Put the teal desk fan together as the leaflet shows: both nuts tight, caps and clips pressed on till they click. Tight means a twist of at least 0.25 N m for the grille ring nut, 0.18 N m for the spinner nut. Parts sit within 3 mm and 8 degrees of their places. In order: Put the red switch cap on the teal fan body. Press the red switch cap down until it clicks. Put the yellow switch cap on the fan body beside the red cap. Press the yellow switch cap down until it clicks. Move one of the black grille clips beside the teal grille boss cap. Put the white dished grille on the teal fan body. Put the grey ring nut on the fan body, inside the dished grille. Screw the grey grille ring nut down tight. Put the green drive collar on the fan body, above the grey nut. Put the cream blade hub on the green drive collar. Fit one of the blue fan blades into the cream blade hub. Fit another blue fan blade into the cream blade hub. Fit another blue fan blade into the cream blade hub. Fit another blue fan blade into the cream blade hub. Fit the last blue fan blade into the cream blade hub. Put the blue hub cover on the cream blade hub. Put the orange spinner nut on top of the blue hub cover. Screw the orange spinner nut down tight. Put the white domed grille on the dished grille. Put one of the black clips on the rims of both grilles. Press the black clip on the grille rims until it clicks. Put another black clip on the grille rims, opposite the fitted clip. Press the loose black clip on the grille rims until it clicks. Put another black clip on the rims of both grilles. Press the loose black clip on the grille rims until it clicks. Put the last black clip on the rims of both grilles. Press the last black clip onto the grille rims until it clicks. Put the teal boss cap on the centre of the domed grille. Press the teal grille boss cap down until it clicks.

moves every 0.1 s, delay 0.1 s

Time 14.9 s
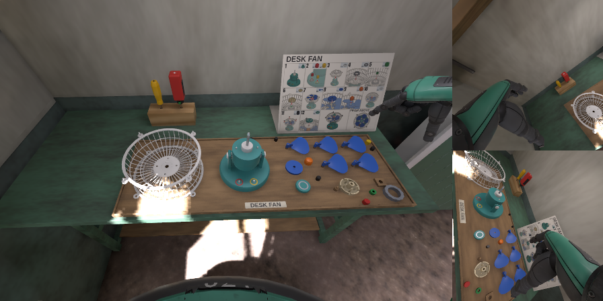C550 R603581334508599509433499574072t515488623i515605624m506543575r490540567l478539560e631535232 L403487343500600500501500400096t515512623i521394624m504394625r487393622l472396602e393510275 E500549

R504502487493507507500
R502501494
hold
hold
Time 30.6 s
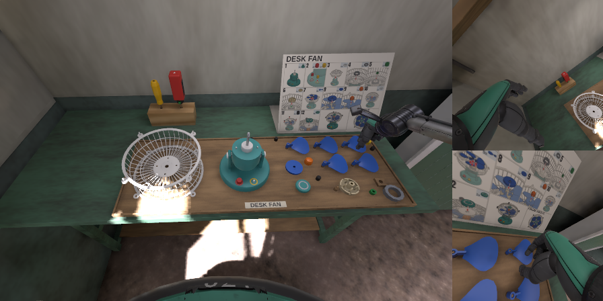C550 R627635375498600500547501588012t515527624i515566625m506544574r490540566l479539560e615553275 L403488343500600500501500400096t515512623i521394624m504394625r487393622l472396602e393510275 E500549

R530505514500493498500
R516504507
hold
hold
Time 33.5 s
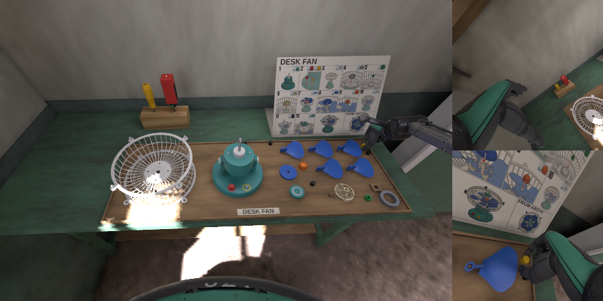C550 R635645379500600500540500591012t515527624i515566625m506544574r490540566l479539560e604561283 L403488343500600500501500400096t515512623i521394624m504394625r487393622l472396602e393510275 E500549

Rt500504500i500496500
Ri500496500
Rt500504500i500495500
Rt500503500i501495500
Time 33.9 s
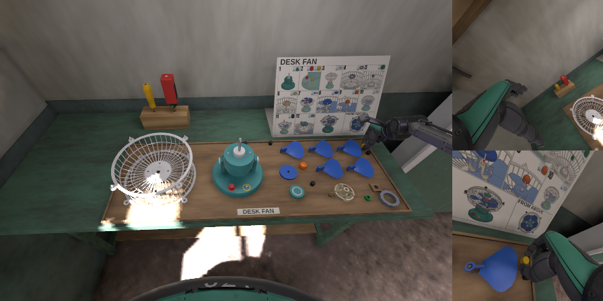C550 R635645379500600500540500591007t515531624i515562625m506544574r490540566l479539560e604561283 L403488343500600500501500400096t515512623i521394624m504394625r487393622l472396602e393510275 E500549

Rt500499500i500499500
Rt501504499i501496498m500500499r500500499l500500499
Rt501505498i501495498m500500497r500500497l500500497
Rt501507498
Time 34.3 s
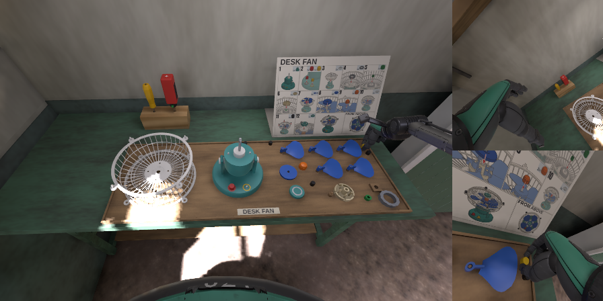C550 R635645379500600500541500591006t515531624i516560625m506544574r490540566l479539559e604561283 L403488343500600500501500400096t515512623i521394624m504394625r487393622l472396602e393511275 E500549

Rt500506499m500500497r500500497l501500497
Ri500495499m500500497r500500497l501501498
Rm500500497l500501498
Rm500500497r500501498
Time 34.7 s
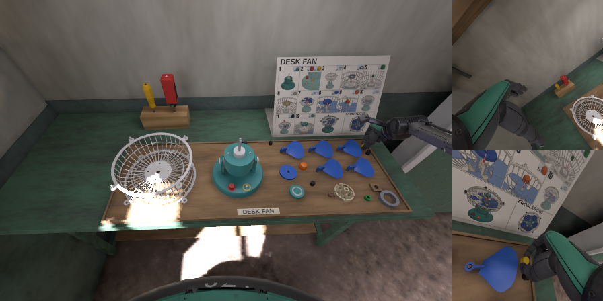C550 R635645379500600500541500591005t515532624i516561625m507544570r490540562l479540555e604561283 L403488343500600500501500400096t515512623i521394624m504394625r487393622l472396602e393510275 E500549

R499498500
R499488499500501500500
R497478498500502500500m500500498r499501499l500501499
R488473494500504501500
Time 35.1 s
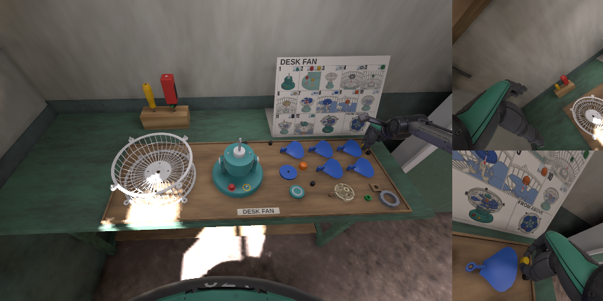C550 R635642379500600500541500591005t515532624i515560625m507544568r491541560l479540555e608558281 L403488343500600500501500400096t515512623i521394624m504394625r487393622l472396602e393510275 E500549

R476474488501505501500
R464478482501507501500
R456483479500508501500
R451490478500508502500e512490485
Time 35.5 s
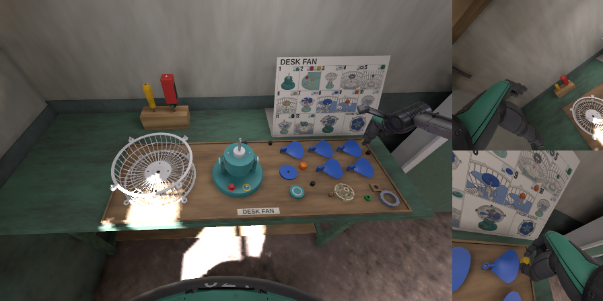C550 R624632374499600502549499587005t515532624i515560625m507544566r490541560l478541554e617552272 L403488343500600500501500400096t515512623i521394624m504394625r487393622l472396602e393510275 E500549

R449494478500508502500
R448498477500508502500
R448499477500508501500
R449501477500508501500
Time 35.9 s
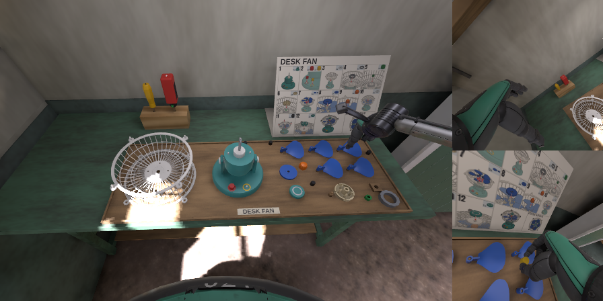C550 R604630365498600503558499581005t515532624i515560625m507544566r490541560l478541554e620550269 L403487343500600500501500400096t515512623i521394624m504394625r487393622l472396602e393510275 E500549

R448501478500508501500
R448503478500508502500e492505511
R448503478500508502500
R448503478500509501500
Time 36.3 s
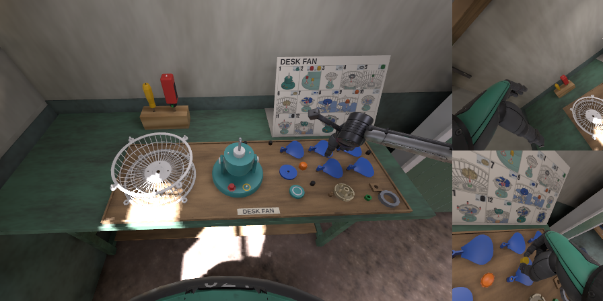C550 R583630356496600504567499574005t515532624i515560625m507544566r490541560l478541554e617553273 L403488343500600500501500400096t515512623i521394624m504394625r487393622l472396602e393510275 E500549

R448504478500509501500
R448504479500508501500
R448504479500508501500
R448504479501508501500e474516521
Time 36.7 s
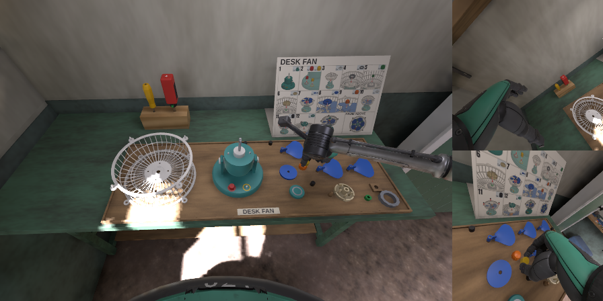C550 R562632347496600506576500565005t515532624i515560625m507544566r490541560l478541554e609560280 L403488343500600500501500400096t515512623i521394624m504394625r487393622l472396602e393510275 E500549

R448504479501508501500e471516521
R449504479501508501500e467517520
R449504479500508501500e464519517
R451504479500508501500e462519515
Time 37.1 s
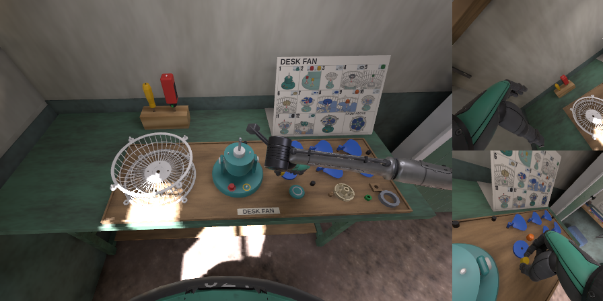C550 R541634338495600508583500556005t515532624i515560625m507544566r490541560l478541554e595567287 L403488343500600500501500400096t515512623i521394624m504394625r487393622l472396602e393510275 E500549

R453504480501507501500e461519512
R462504483501506500500e467516509
R472502488500504500500e475511505
R485501494500502500500e486506502
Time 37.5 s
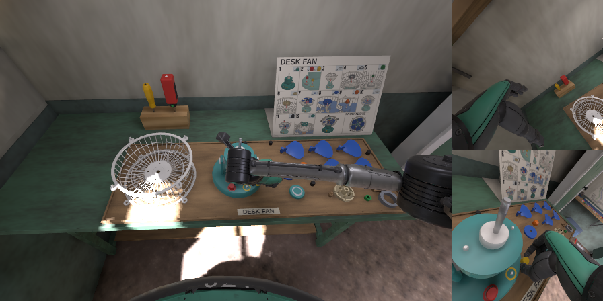C550 R524635330495599510588499548005t515532624i515560625m507544566r490541560l478541554e582573291 L403488343500600500501500400096t515512623i521394624m504394625r487393622l472396602e393510275 E500549

R495500498500501501500e495501501
hold
hold
R500499500
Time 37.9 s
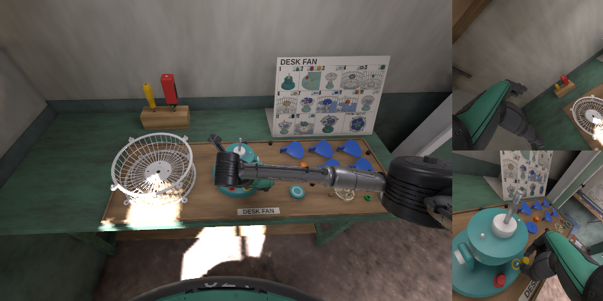C550 R521636329495599509589500546005t515532624i515560625m507544566r490541560l478541554e581574291 L403488343500600500501500400096t515512623i521394624m504394625r487393622l472396602e393510275 E500549

hold
R500499500
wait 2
R499500501
R497501502
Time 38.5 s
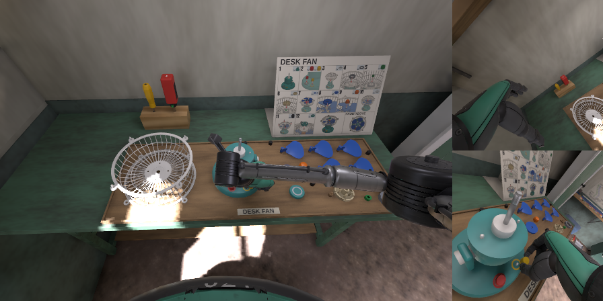C550 R521635329495599509588500547005t515532624i515560625m507544566r490541560l478541554e581574291 L403488343500600500501500400096t515512623i521394624m504394625r487393622l472396602e393510275 E500549

R495502502500500499500
R495502501
R495503501501500499500
R496504501
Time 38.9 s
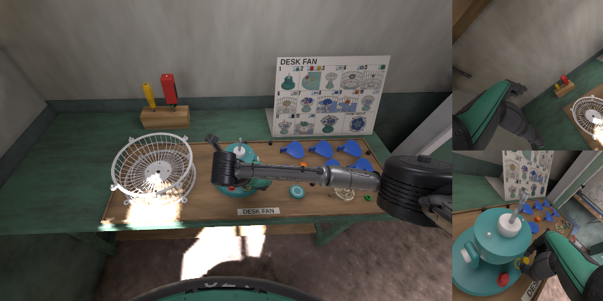C550 R519636330496599510588499547005t515532624i515560625m507544566r490541560l478541554e578574292 L403488343500600500501500400096t515512623i521394624m504394625r487393622l472396602e393510275 E500549

R498505501
R499504501
R499503500
hold
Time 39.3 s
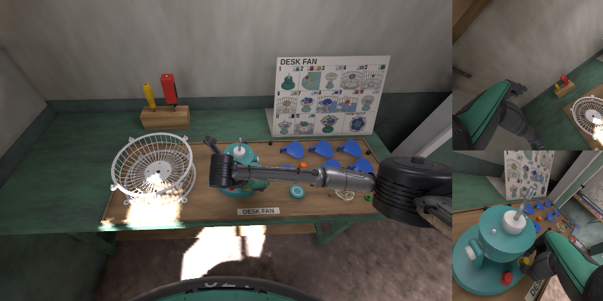C550 R518638330496599510588499547005t515532624i515560625m507544566r490541560l478541554e577575292 L403488343500600500501500400096t515512623i521394624m504394625r487393622l472396602e393510275 E500549

R500500500
hold
Rt501504499i501496499
Rt500501500i500499500
Rt500499500i500501500
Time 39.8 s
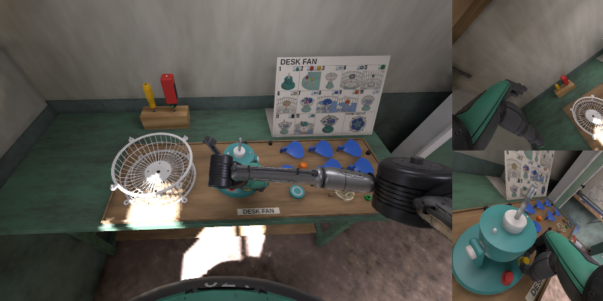C550 R518638330496599510588499547005t515532624i516561626m507544566r490541560l478541554e577575292 L403488343500600500501500400096t515512623i521394624m504394625r487393622l472396602e393510275 E500549

Rt500498500i500501500
Rt500498500i500502500
Rt500497500i499503500
Rt500498500i499503500
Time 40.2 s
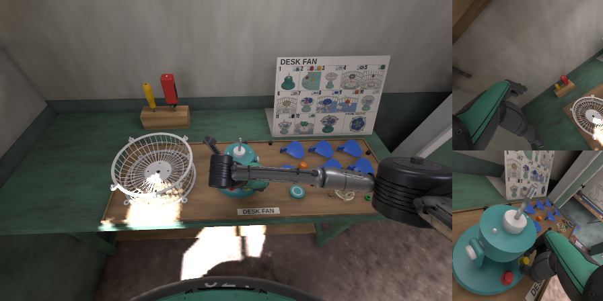C550 R518638331496599510588499547009t515530624i516562626m507544566r490541560l478541554e577575292 L403488343500600500501500400096t515512623i521394624m504394625r487393622l472396602e393510275 E500549

Rt500499500m500500502r500500502l500499502
Rr500501503l500499504
Rr500500504l500500503
R500499500m500500502r500500502l500500502
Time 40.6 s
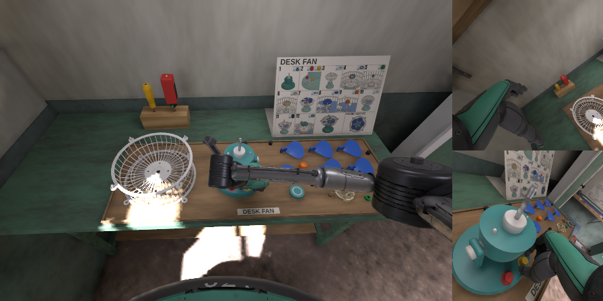C550 R518638331496599510588499547011t515528624i515565626m507544568r490542562l478540556e577575292 L403488343500600500501500400096t515512623i521394624m504394625r487393622l472396602e393510275 E500549

R500495500r500500502l501500501
R500492499m499500502r500500502
R500491499m499500502l501500501
R500493499499500501500t500504500i501495500m500500505r500499502l500499502
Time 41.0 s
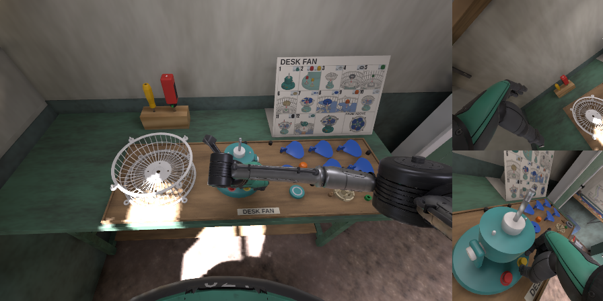C550 R518636330496599510588499547011t515528624i515565626m506544570r490541565l479540558e577575292 L403488343500600500501500400096t515512623i521394624m504394625r487393622l472396602e393510275 E500549

R500496500t500505500i501494500
Rt500505500i501493500m500500503
R500501500t500505500i501493500
Rt500505500i501494500l501500500
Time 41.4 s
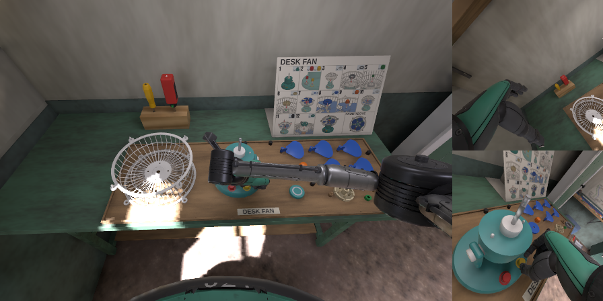C550 R518635330495599509588500547003t515533624i516559626m506544574r490541566l478539560e578574292 L403488343500600500501500400096t515512623i521394624m504394625r487393622l472396602e393510275 E500549

R500501500t500505500i501493500
R500501500t500505500i500495499
R500503500t500505500
R500504500t500505500
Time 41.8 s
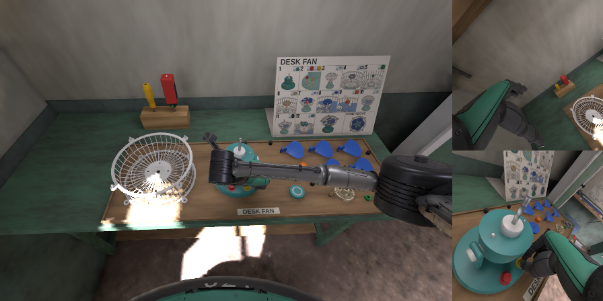C550 R518636330495599509589500547000t515538625i517552626m506544574r490541566l479539560e578575292 L403488343500600500501500400096t515512623i521394624m504394625r487393622l472396602e393510275 E500549

R500505500t500504499i501495499r500500499
R500505499t501509496i502489496m500500498r500500498l500500498
R500505499t502516493i503483493m500500497r500500497
R499506499t502518493i504481492m500500497r500500497l501500497
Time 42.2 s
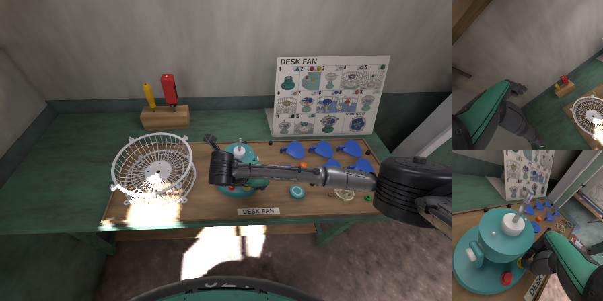C549 R518637331495599510589500546000t515541624i517551626m506544573r490541565l479539559e577575292 L403488343500600500501500400096t515512623i521394624m504394625r487393622l472396602e393510276 E500549

Rt501512496i502487495m500500497r500500497
Rt500507498i500492497m500500497r500500497l501500498
R500505499t501508497m500500497l500500498
Rt501509497i501491497m500500497r500501498l500501498
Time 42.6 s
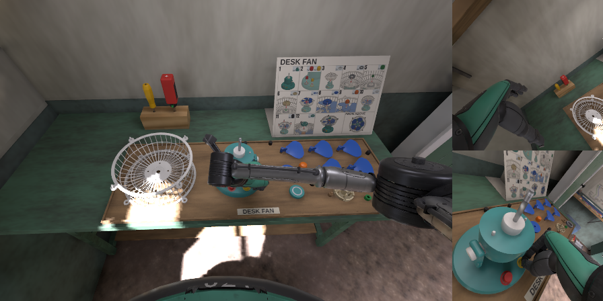C549 R518637331495599510589500546000t514540624i517550625m506544569r490540561l479539556e577575292 L403488343500600500501500400096t515512623i521394624m504394625r487393622l472396602e393511276 E500549

R500503499t502511496i502490496
R501494499t502512496i502489496m500501500
R502486500499498500500m500500501
R507483502499490499500t501506498i500496498m500500503r500500502l500500502e514486503
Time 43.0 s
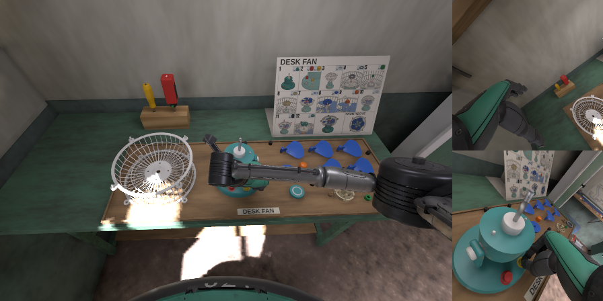C550 R518635330495599509588500547000t514540624i517550625m506544567r490541560l479540554e578574292 L403488343500600500501500400096t515512623i521394624m504394625r487393622l472396602e393510275 E500549

R513486503497482498500t501495499i499508500m500499505l500499504e523481502
R518491505496476497500t501488500i498517501m500500506e530480498
R521494507496474497500i498518501r500500502l500499503e533480495
R521496510497472497500i499510500r500500502e533478493
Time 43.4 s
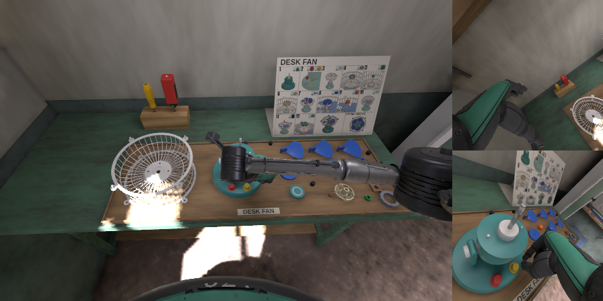C549 R524631332497600504573500568003t515533624i516560626m506544573r490541562l479539558e589567292 L403488343500600500501500400096t515512623i521394624m504394625r487393622l472396602e393511275 E500549

R520497513497471496500r500500502
R519498515497471495500r500500502
R517500517498471495500
R513501520498471495500
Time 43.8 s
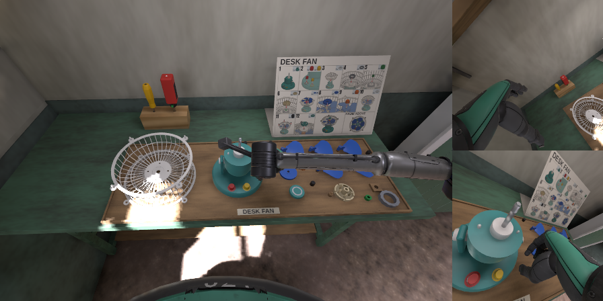C550 R532630337502600499540500592011t515528624i515565625m506544574r490541565l478539559e600559288 L403488343500600500501500400096t515512623i521394624m504394625r487393622l472396602e393510275 E500549

R510502522499471495500r500499501
R506502523499472495500e509487497
R503503524500472495500e505488500
R499503524501471495500e501490503
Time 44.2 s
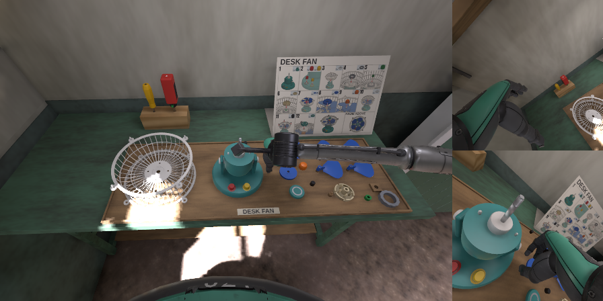C550 R535631346510600500501500600012t515528624i515565625m506544574r490540566l478539559e604554287 L403488343500600500501500400096t515512623i521394624m504394625r487393622l472396602e393510275 E500549

R496505523501471495500e499492504
R494504523502471496500e496493506
R493504523502471496500
R491505522502471496500
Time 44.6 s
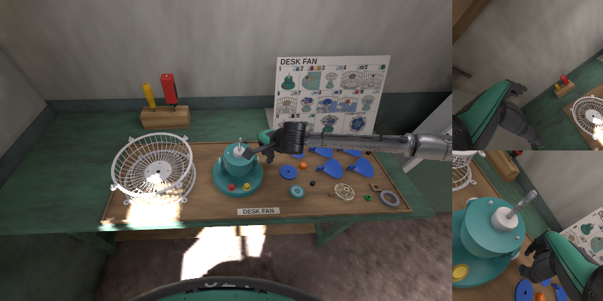C550 R534632356515599507460500592012t515528624i515565625m506544574r490540566l478539559e603550289 L403487343500600500501500400096t515512623i521394624m504394625r487393622l472396602e393510275 E500549

R490506521503471496500
R489506520503471496500
R489506519503471497500
R489504518504474497500e479485516
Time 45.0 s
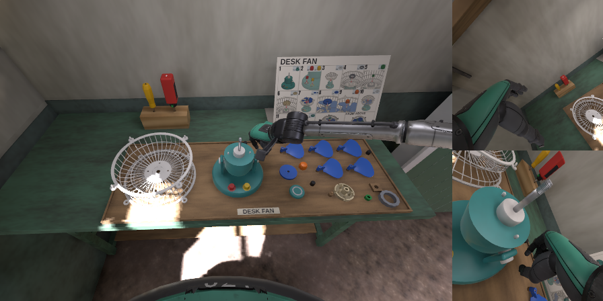C550 R530634365516597517427501568012t515528624i515565625m506544574r490540566l478539559e596547294 L403487343500600500501500400096t515512623i521394624m504394625r487393622l472396602e393510275 E500549

R491504516504476498500e479486515
R492503516504478498500e483497510
R492504515504479498500e490517502
R491503514504479499500e493531497
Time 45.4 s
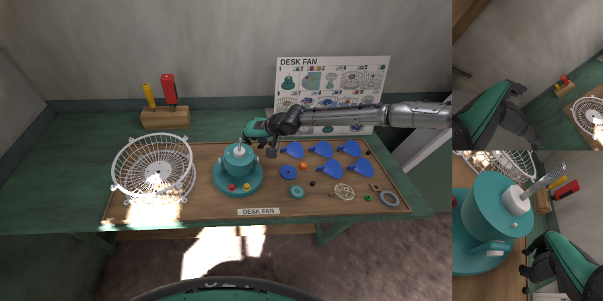C550 R526636373512596527409500541012t515528624i515565625m506544574r490540566l478539559e590546299 L403488343500600500501500400096t515512623i521394624m504394625r487393622l472396602e393510275 E500549

R490504514504478499500e489538496
R490506515504475499500
R491506514504476500500
R492504512504480501500
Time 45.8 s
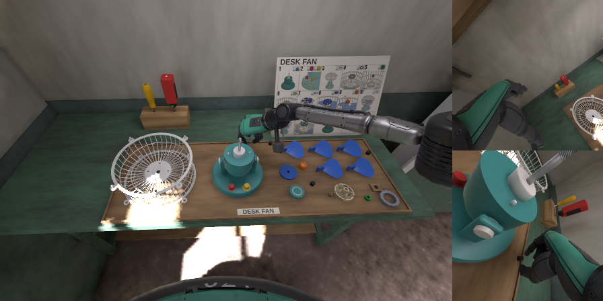C550 R521638379504594534400500510012t515528624i515565625m506544574r490540566l478539559e582560298 L403488343500600500501500400096t515512623i521394624m504394625r487393622l472396602e393510275 E500549

R495503508503488500500
hold
R500499501501499500500
hold
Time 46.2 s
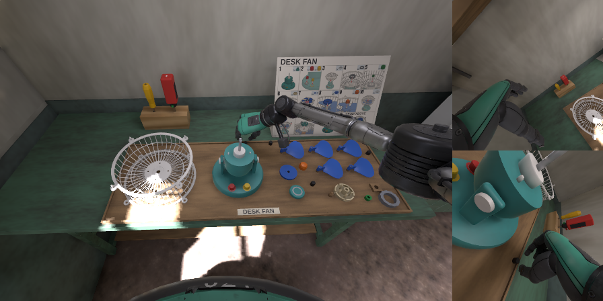C550 R520639381498593537400500495012t515528624i515565625m506544574r490540566l478539559e578563298 L403488343500600500501500400096t515512623i521394624m504394625r487393622l472396602e393510275 E500549

hold
hold
hold
R501507499
R502513499t500503500i500497500
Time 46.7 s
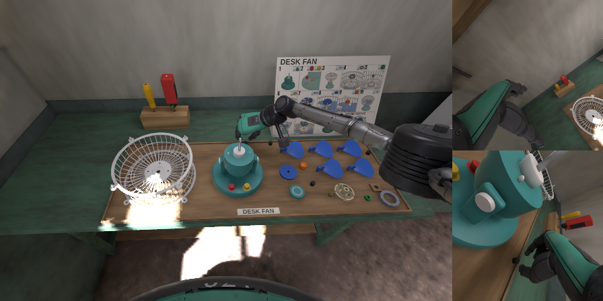C550 R520639382498593537400500495012t515528624i515565625m506544574r490540566l478539559e577563298 L403488343500600500501500400096t515512623i521394624m504394625r487393622l472396602e393510275 E500549

R501516499t500505500i500495500
R500513500i500495500
R499508500t499504500i500495500
Rt500504500i501495500
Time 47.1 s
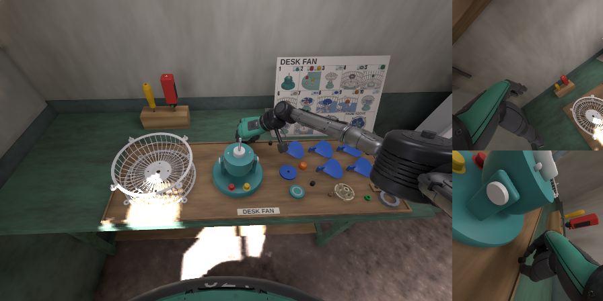C550 R520645381498593537400500495005t515532624i516561626m506544574r490540566l478539559e574567298 L403488343500600500501500400096t515512623i521394624m504394625r487393622l472396602e393510275 E500549

Rt500501500i500498500
Rt500506498i501495498m500500498r500500499l501500499
Rt500504498i500496498m500500497r500500497l501501498
Rt500506498i501494498m500500497l501500497
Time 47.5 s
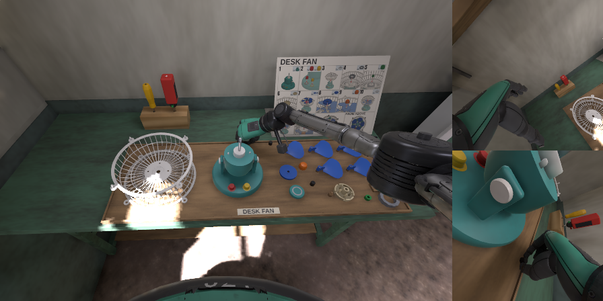C550 R520645382498593537400500495004t515533624i516559626m506544573r490540565l479539559e574567298 L403488343500600500501500400096t515512623i521394624m504394625r487393622l472396602e393510275 E500549

R500499500m500500497r500500497l500500498
R501491499i501495499m500500497r500501498l500500498
R503483497500502500500
R511478489500507500500
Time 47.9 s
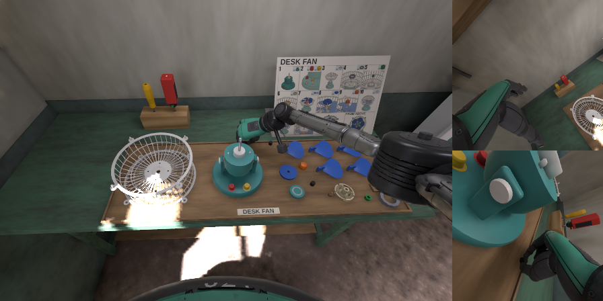C550 R520643381498593537400500496004t515533624i516559626m506544569r490540562l479539556e577565297 L403488343500600500501500400096t515512623i521394624m504394625r487393622l472396602e393510275 E500549

R519479478500511500500e549474490
R527480468500514500500
R531483461500516500500
R532487456499517500500
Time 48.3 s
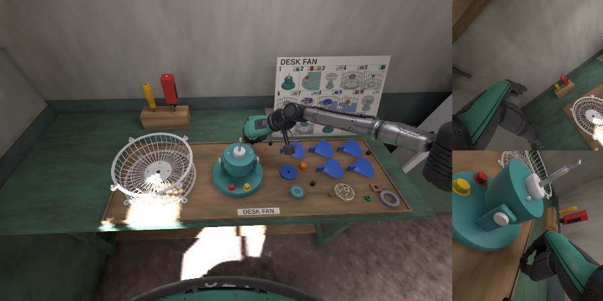C550 R529635372505592538401500512003t515533624i516559626m506544569r490541562l479540555e598553292 L403488343500600500501500400096t515512623i521394624m504394625r487393622l472396602e393511275 E500549

R529490453499517500500t502506499m500500499r500501499
R524495451499516501500i501494498l500501499
R520498450499516501500t502507499i501493498m500500498r499501498
R517502450499517500500
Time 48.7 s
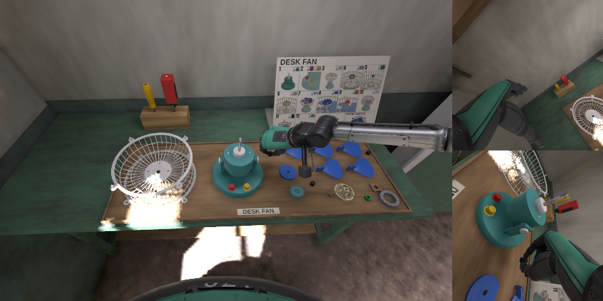C550 R541632353512593535406499534003t516533624i516559626m506544568r490542561l479540555e615547278 L403488343500600500501500400096t515512623i521394624m504394625r487393622l472396602e393511275 E500549

R514505449500518500500l500500499
R510510448500518500500r500500499
R506513450500517500500
R502515459500514500500
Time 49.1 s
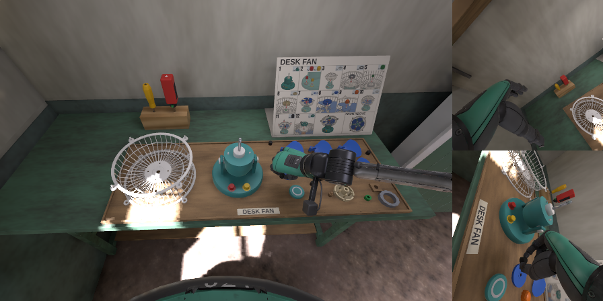C549 R546634331520593531417500556003t516533625i516559626m506544567r490542559l478540554e622553263 L403488343500600500501500400096t515512623i521394624m504394625r487393622l472396602e393511275 E500549

R500516470500511500500
R500518483500507500500
R499519493
R500514499500501499500t500506498i500494498
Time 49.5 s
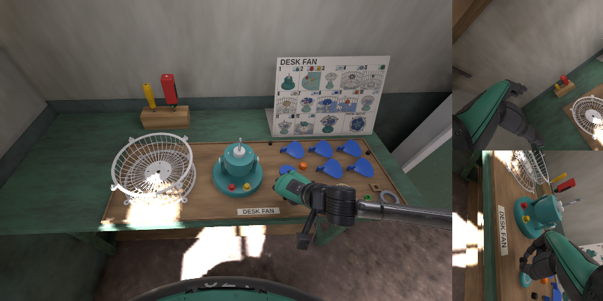C549 R547641320524593528426499567003t516533625i516559626m506544567r490542559l478540554e622557260 L403488343500600500501500400096t515512623i521394624m504394625r487393622l472396602e393511275 E500549

Ri500495499
Rm500500501r500500501l501500501
hold
Rt501505499i501494498
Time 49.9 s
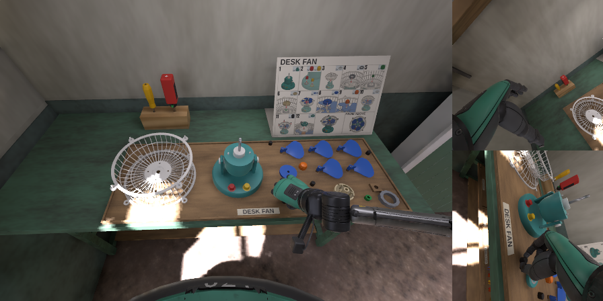C550 R547644320525593528426500567003t516534624i515559626m506544567r490542560l479540554e621558261 L403488343500600500501500400096t515512623i521394624m504394625r487393622l472396602e393511275 E500549

R500501500501500501500
R500502500502500502500
R501503499502499502500
R501503499502499502500
